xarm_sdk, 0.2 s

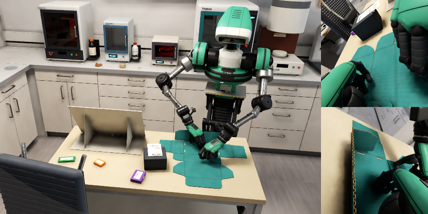R 460 -123 857, 1 0 -100, 38 92 0, 59, tips 15 12 124, 20 86 125, 4 86 125, -13 87 121, -28 89 109. L 585 -39 849, 5 -6 -100, -61 79 -8, 29, tips 15 -16 107, 16 -77 107, 6 -44 74, -10 -40 66, -21 -39 60. Base. Camera 1912 16 1818, -87 -22 -45, -26 96 3
right.set_servo_cartesian([460.2, -122.7, 856.9, 179.9, 0.3, 157.6])
right.set_gripper_position(519)
right.move_thumb(14.9, 12.4, 123.9)
right.move_index(20.4, 85.6, 125.2)
right.move_middle(4.3, 86.3, 124.7)
right.move_ring(-13.0, 87.0, 121.4)
right.move_little(-27.8, 89.1, 109.3)
left.set_servo_cartesian([584.7, -39.2, 848.6, -175.5, 0.0, -142.3])
left.set_gripper_position(260)
left.move_thumb(15.1, -16.0, 106.8)
left.move_index(16.3, -77.1, 107.4)
left.move_middle(6.5, -43.6, 74.3)
left.move_ring(-9.5, -40.5, 66.0)
left.move_little(-21.2, -38.7, 59.7)
base.move(0.0, 0.0, 0.0)

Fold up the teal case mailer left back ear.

right.set_servo_cartesian([456.4, -128.1, 837.7, 181.8, 0.0, 157.6])
right.set_gripper_position(570)
right.move_thumb(15.0, 7.7, 124.7)
right.move_index(20.5, 86.6, 125.8)
right.move_middle(4.4, 86.0, 125.2)
right.move_ring(-13.0, 87.2, 121.4)
right.move_little(-27.7, 89.1, 109.3)
left.set_servo_cartesian([587.3, -41.1, 844.3, -175.4, 0.1, -142.2])
left.set_gripper_position(257)
left.move_thumb(15.3, -15.5, 106.3)
left.move_index(16.2, -76.6, 107.7)
left.move_middle(6.0, -43.5, 74.9)
left.move_ring(-9.6, -40.5, 65.6)
left.move_little(-21.0, -38.6, 59.7)
